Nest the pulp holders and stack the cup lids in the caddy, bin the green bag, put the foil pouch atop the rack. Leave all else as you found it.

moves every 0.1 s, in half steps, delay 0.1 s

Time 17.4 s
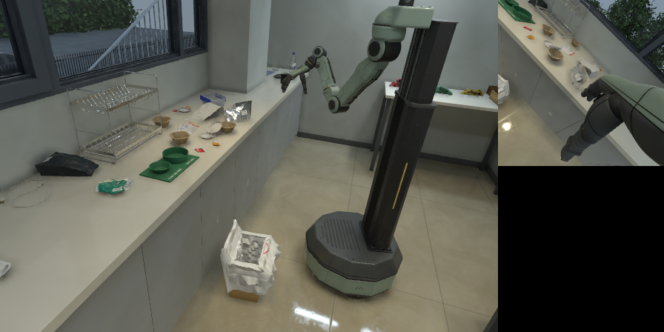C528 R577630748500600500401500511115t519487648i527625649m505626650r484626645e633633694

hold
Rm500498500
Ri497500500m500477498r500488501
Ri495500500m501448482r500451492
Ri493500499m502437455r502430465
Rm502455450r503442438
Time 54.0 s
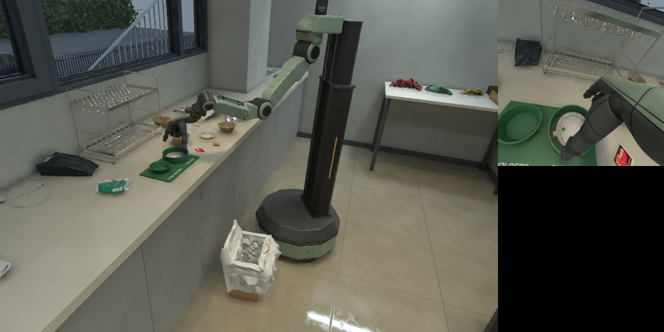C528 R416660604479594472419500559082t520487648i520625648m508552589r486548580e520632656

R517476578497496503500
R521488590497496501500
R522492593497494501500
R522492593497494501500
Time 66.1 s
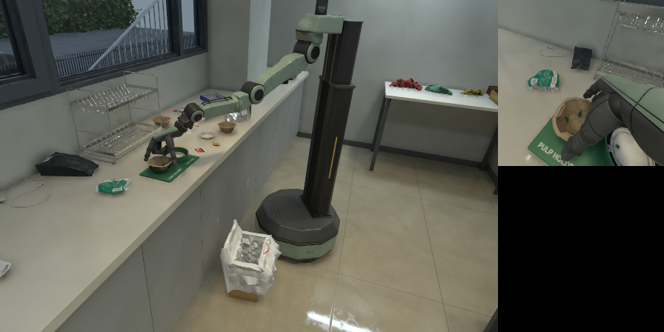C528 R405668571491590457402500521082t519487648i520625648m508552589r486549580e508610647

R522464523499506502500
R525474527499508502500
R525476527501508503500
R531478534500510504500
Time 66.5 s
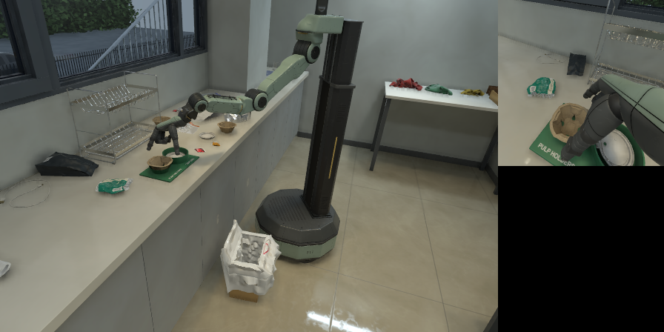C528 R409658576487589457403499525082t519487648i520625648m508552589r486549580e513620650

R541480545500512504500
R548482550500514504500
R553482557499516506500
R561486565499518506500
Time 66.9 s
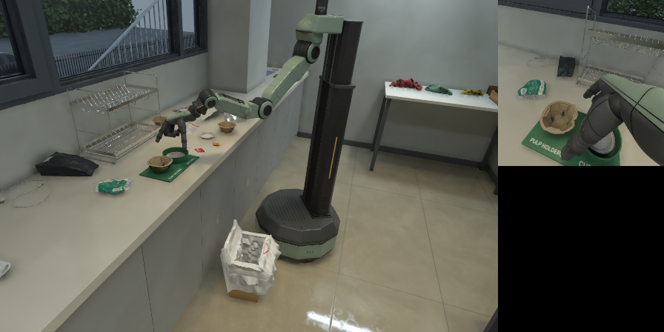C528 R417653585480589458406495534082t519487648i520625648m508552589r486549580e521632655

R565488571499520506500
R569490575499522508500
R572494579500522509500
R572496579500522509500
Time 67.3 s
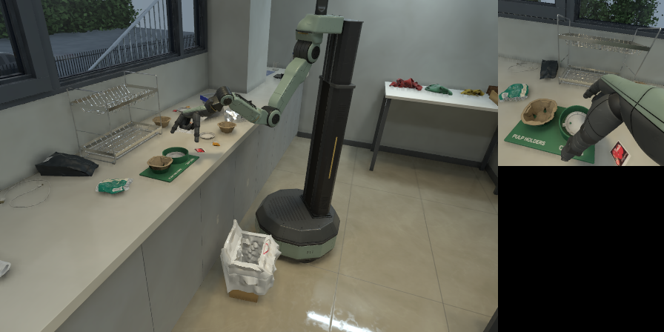C528 R431649601468586461413490548082t519487648i520625648m508552589r486549580e534646662

R572496579500524509500
R572498579501524507500
R572498579499522506500
R572498579499522508500
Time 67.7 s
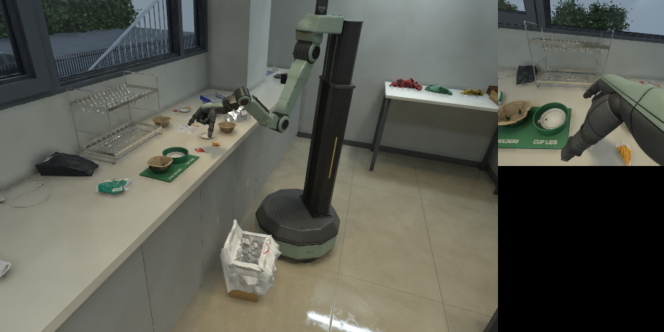C528 R446648619456583467423484562082t519487648i520625648m508552589r486549580e548656672

R572496579500524509500
R572496579500524509500
R573498577500524509500
R572498579501524507500
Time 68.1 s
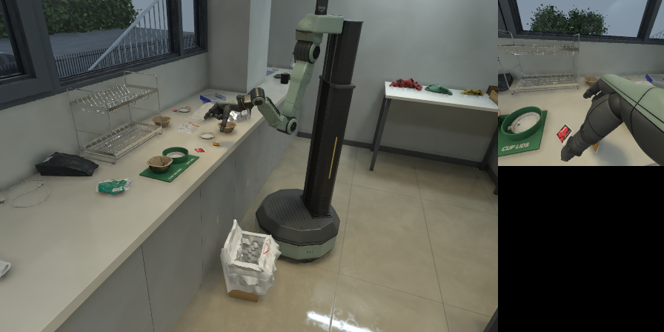C528 R462647637445579474436480574082t519487648i520625648m508552589r486549580e561663682

R570498578501524507500
R570502578500524509500
R572506579500524509500
R572508579499522508500
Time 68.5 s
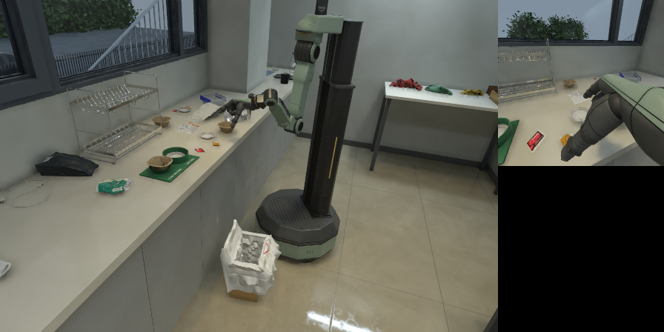C528 R477646655436575484452477585082t519487648i520625648m508552589r486549580e573666694

R567512574499522508500
R563518570501522507500
R553520559501518507500
R539518544500514504500
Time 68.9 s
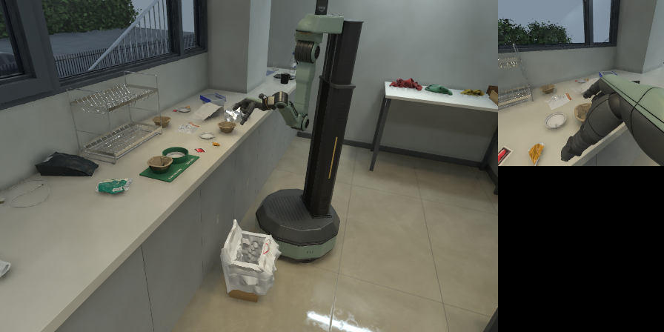C528 R492648672429571494468475591082t519487648i520625648m508552589r486549580e584666709

R526514529501510503500
R515510516501506503500
R507504508500504500500
hold
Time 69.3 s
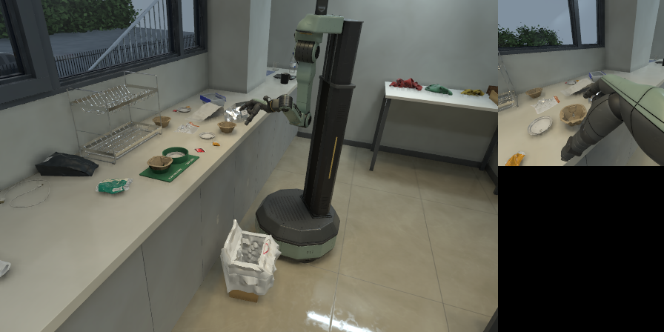C528 R499651680427568500476474594082t519487648i520625648m508552589r486549580e588665718

hold
hold
hold
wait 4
R468504503500494496500
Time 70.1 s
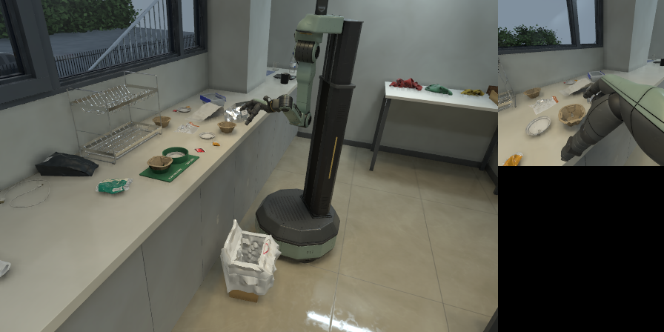C528 R499651680427568500476475594082t519487648i520625648m508552589r486549580e588665718

R435506508500488491500
R424508514499486488500
R425508515497484488500
R428506518498482486500
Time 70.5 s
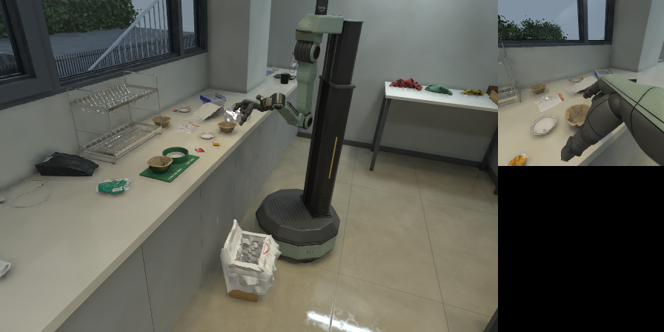C528 R488653682432573495468477592082t519487648i520625648m508552589r486549580e588666713

R434506525499482487500
R439508529499482487500
R447510531498480486500
R461510537497478483500
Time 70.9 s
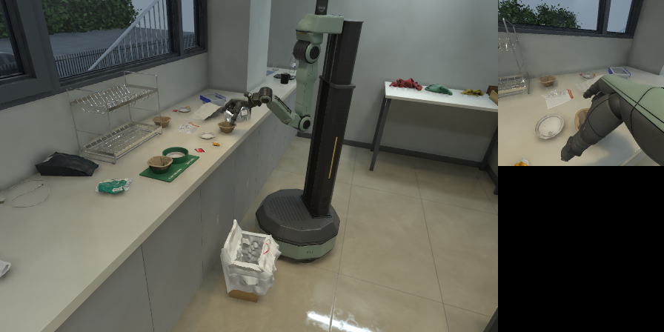C528 R473655686442580485453483587082t519487648i520625648m508552589r486549580e584667706

R478512545497476481500
R500512548497474481500
R521514547497474481500
R527528536498480484500
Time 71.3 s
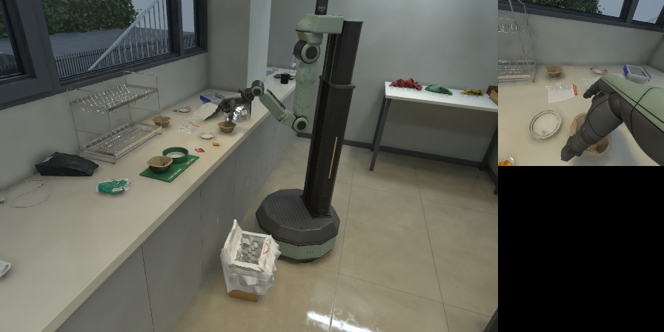C528 R468658695459587473436493576082t519487648i520625648m508552589r486549580e580667703

R522542523499488488500
R511544509501494494500
R504542502501498498500
R500534500
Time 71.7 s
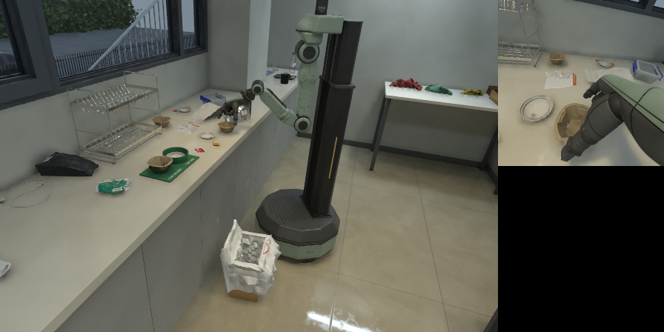C528 R473666700470590468427500569082t519487648i520625648m508552589r486549580e585667704

R502526501
R500514500
R500506500
hold
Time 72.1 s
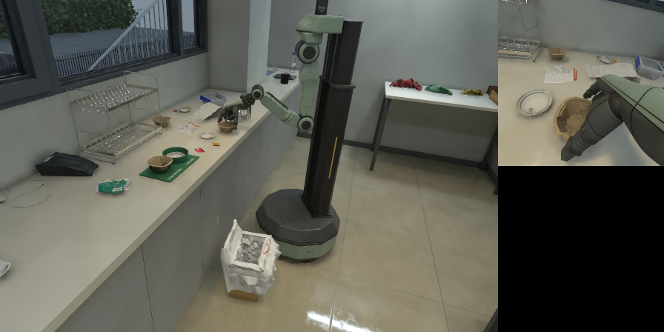C528 R474672700470590468427500568082t519487648i520625648m508552589r486549580e590666704

R500502500
hold
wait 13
Rt501506501i500493502
Rt501509501i500490502
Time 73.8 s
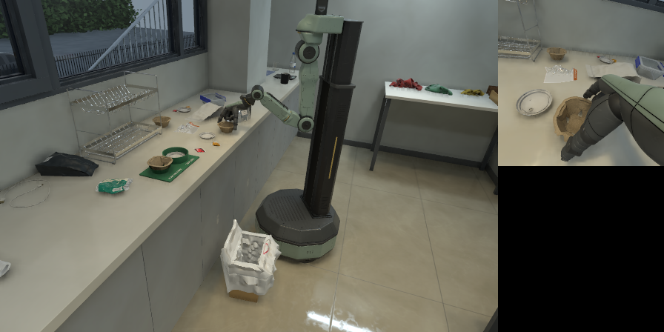C528 R474673700470590468427500569082t519487648i520625648m508552589r486549580e590666704

Rt500511501
Rt500502500i500499500
Rt500504501i500496501m500500498r500500498
Rt500503501m500500496r500500496
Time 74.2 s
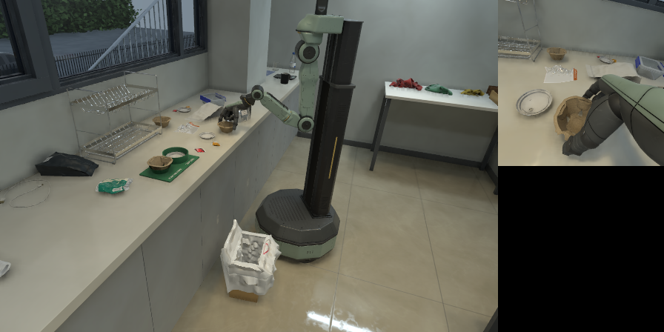C528 R474673700470590468427500569073t520494648i520619649m508552589r486549580e590666704

Rt500506501i500493501
Ri500494501m500500496r500500497
Ri500495501r500501497
Rm500500498
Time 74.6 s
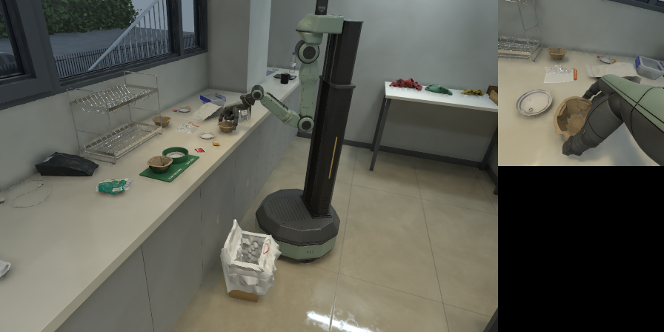C528 R474673700470590468427500569071t520494648i520617650m508552584r486549575e590666704

hold
R500494500
R499468497
R493444490500498500500
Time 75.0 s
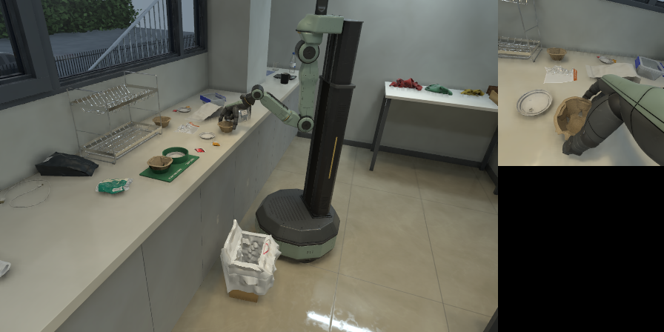C528 R474671700470590468427500569070t520495648i520617650m508552583r486550573e590666704

R474440466501494498500
R455448440502490496500
R446456425502486496500
R445462423502486496500
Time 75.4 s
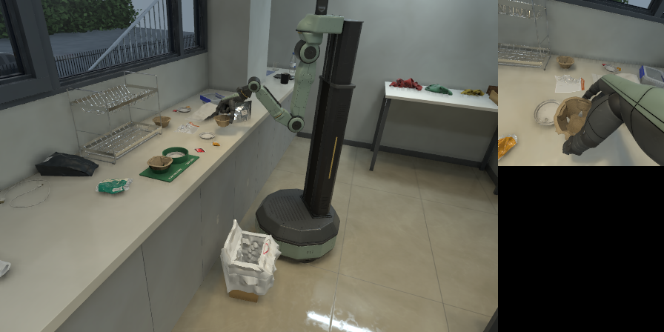C528 R467659691473591468424500565070t520495649i520616650m508552583r486550573e574667703

R445464423500486496500
R443466422500486496500
R441468421502486496500
R441470421501484498500
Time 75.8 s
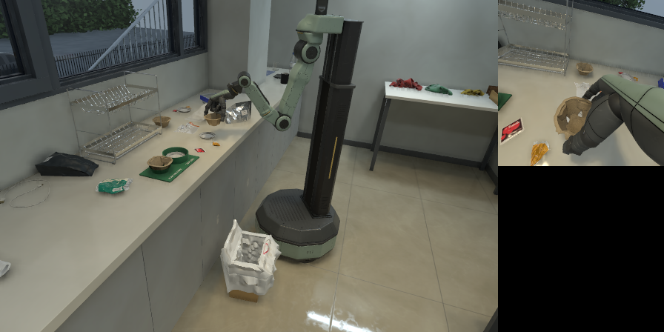C528 R455651673479592466417502556069t520496649i520616650m508552583r486550573e553663696

R443474422499484497500
R444478420499486497500
R442482419501486498500
R440484418501486498500
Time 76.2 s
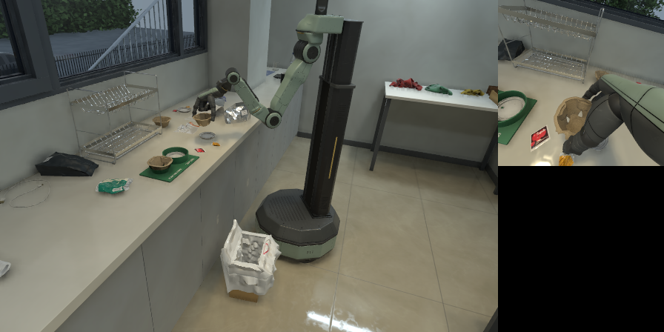C528 R442646654486593465412504546069t520496649i520616650m508552583r486550573e537656687

R440488418501486498500
R439492420501486498500
R440496418499486497500
R439498420499486497500
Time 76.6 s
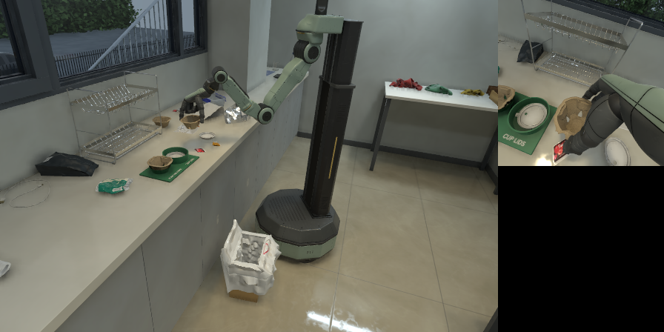C528 R429643636493593465407506536069t520496649i520616650m508552583r486550573e524646678

R444500424501486498500
R450502431501488498500
R460502447500492500500
R471502463499494502500
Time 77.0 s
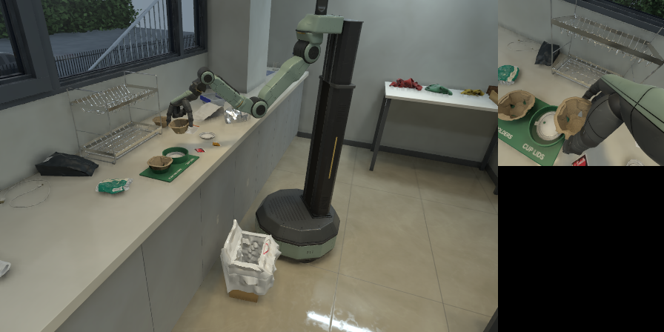C528 R418643619499594466404509527069t520496649i520616650m508552583r486550573e514635669

R483502479
R491502491497498501500
hold
hold
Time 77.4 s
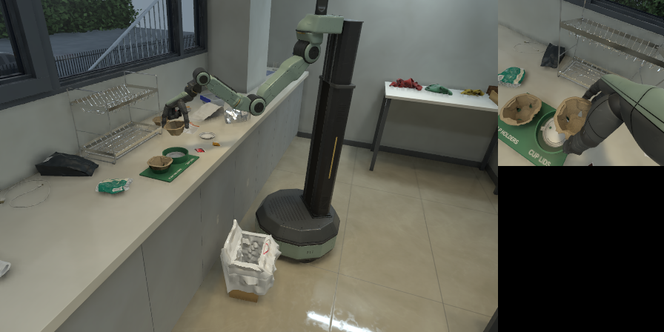C528 R415644615500594465403509524068t520496649i520616650m508552583r486550573e511631667

R500500500
hold
R498502495
R493506471499500502500
